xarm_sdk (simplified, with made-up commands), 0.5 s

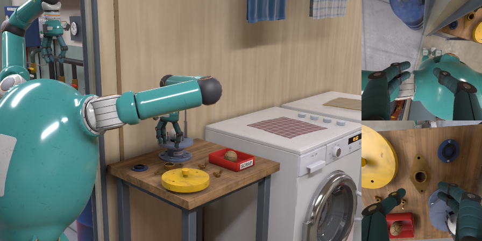R 445 -196 120, 1 2 -100, 21 98 2, 65, tips 0 -42 146, 12 41 147, -12 40 147. L 201 159 450, 0 0 -100, 0 -100 0, 46, tips 0 32 145, 12 -31 147, -12 -31 147. Base. Camera -941 -1218 672, 79 55 -26, 57 -82 0
right.set_servo_cartesian([445.2, -195.9, 119.6, 179.0, 0.2, 167.6])
right.set_gripper_position(440)
right.move_thumb(0.0, -41.7, 145.6)
right.move_index(11.5, 40.8, 146.7)
right.move_middle(-11.5, 40.5, 146.6)
left.set_servo_cartesian([200.6, 158.8, 450.1, 180.0, 0.0, 0.2])
left.set_gripper_position(307)
left.move_thumb(0.0, 31.8, 145.3)
left.move_index(11.5, -30.9, 146.8)
left.move_middle(-11.5, -30.9, 146.8)
base.move(0.0, 0.0, 0.0)

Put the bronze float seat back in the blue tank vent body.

right.set_servo_cartesian([439.2, -198.3, 52.3, 179.8, 0.1, 167.6])
right.set_gripper_position(444)
right.move_thumb(0.0, -42.0, 145.6)
right.move_index(11.5, 41.1, 146.7)
right.move_middle(-11.5, 40.8, 146.6)
left.set_servo_cartesian([200.7, 158.7, 449.9, 180.0, 0.0, 0.2])
left.move_thumb(0.0, 32.0, 146.0)
left.move_index(11.5, -31.1, 146.9)
left.move_middle(-11.5, -31.1, 146.9)
